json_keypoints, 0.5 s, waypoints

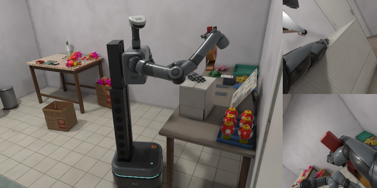R 527 1 574, -80 60 -11, 58 80 13, 0, tips 17 45 119, 24 37 77, 6 33 77, -12 26 76. L 488 7 191, 23 -37 -90, -48 76 -44, 27, tips 53 -105 74, 33 -143 96, 6 -153 101, -22 -144 97. Base. Camera 325 -1570 820, -15 90 -40, 99 14 -5
{"right": {"points": [622.1, -70.7, 587.2, 520.8, -7.1, 573.0, 532.5, 9.0, 575.6], "thumb": [17.2, 45.1, 118.6], "index": [23.9, 36.6, 76.5], "middle": [5.6, 33.3, 77.1], "ring": [-11.6, 26.2, 75.6]}, "left": {"points": [459.6, 51.6, 299.1, 476.5, 25.0, 181.0, 498.9, -10.4, 201.4], "thumb": [53.0, -104.5, 73.9], "index": [33.3, -142.6, 96.3], "middle": [5.6, -152.7, 101.4], "ring": [-21.8, -143.8, 96.6]}, "base": [0.0, 0.0, 0.000]}

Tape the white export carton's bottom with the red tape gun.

{"right": {"points": [640.8, 9.5, 563.5, 536.6, 69.0, 553.7, 547.9, 85.8, 556.7], "thumb": [19.5, 60.4, 112.9], "index": [23.8, 34.2, 70.0], "middle": [5.6, 31.9, 71.9], "ring": [-11.6, 25.2, 69.6]}, "left": {"points": [462.4, 50.1, 291.8, 480.0, 21.4, 175.5, 495.7, -3.3, 188.4], "thumb": [53.4, -104.6, 74.0], "index": [32.3, -138.6, 101.3], "middle": [4.6, -147.7, 107.4], "ring": [-20.8, -140.8, 99.8]}}
